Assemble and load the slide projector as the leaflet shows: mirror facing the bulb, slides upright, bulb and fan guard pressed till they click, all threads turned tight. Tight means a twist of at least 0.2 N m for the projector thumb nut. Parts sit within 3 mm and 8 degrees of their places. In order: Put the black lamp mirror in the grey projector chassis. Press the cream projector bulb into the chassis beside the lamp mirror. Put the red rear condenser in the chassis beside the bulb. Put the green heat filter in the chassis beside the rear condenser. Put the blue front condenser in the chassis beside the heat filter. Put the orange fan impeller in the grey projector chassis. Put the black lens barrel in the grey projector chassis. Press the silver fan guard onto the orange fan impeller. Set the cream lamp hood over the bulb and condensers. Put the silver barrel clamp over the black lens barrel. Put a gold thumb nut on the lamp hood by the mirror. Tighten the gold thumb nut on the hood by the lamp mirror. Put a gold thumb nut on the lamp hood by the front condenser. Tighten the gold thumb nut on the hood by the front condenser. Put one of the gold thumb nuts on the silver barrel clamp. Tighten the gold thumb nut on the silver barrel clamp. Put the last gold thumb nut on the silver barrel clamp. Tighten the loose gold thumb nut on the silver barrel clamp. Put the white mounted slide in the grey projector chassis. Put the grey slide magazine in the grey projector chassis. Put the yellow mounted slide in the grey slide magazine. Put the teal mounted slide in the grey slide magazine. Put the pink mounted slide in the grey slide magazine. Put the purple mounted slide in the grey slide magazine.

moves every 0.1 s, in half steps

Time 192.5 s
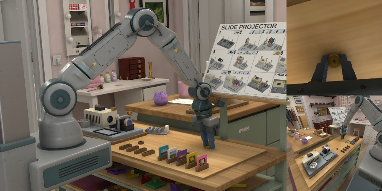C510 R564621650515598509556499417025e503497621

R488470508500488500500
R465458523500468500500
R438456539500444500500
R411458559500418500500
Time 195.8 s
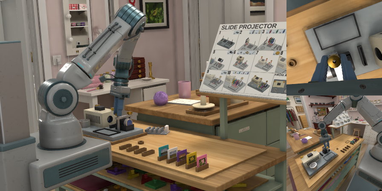C510 R472597708486599491453501589025e493495637

hold
hold
R500502500500500500519
R500500500501498498500
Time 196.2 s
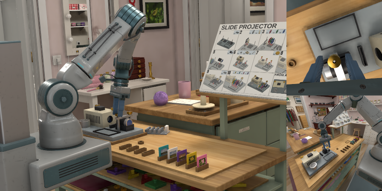C510 R472598708486599491453501588044e493495637

R501500498504482495500
R501498498506462492500
R502500501510434488500
R502500501516416484500
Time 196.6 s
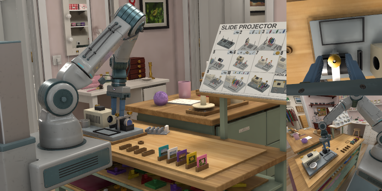C510 R472598708495600494427501568044e492495637

R502500501516422487500
R502500501512442492460
R500500503505470497460
R499500502503490500471
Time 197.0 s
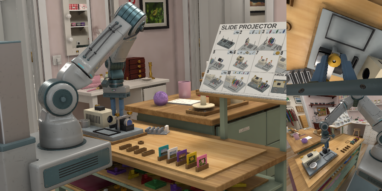C510 R472597708501600499408501539025e493494635

hold
hold
R500502500500500500500
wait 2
R500504500500550500500
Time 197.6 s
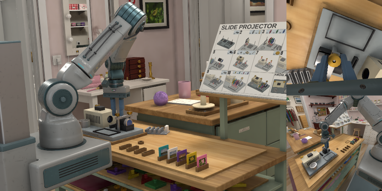C510 R472597708501600500408501540025e493494635

R500504500500600500500e471478510
R499504502500626500500
R499504502500628500500
R497504500500630500500
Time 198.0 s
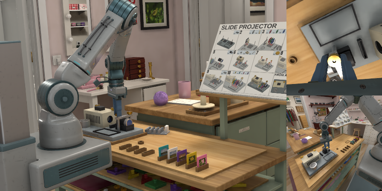C510 R472597708501600500471500596025e485488637

R497504500500630500500
R497504500500628500500
R497504500500628500500
R497504500500628500500e462484515
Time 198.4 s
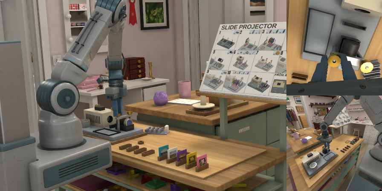C510 R472597708502600500557499582025e475483640

R497504500500630500500
R497504500500630500500
R497504500500628500500
R497504500500628500500
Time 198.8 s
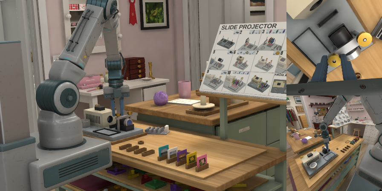C510 R472597708502600500600498507025e467480642

R499504502500628500500
R499504502500628500500
R499504502500628500500
R499504502500630500500
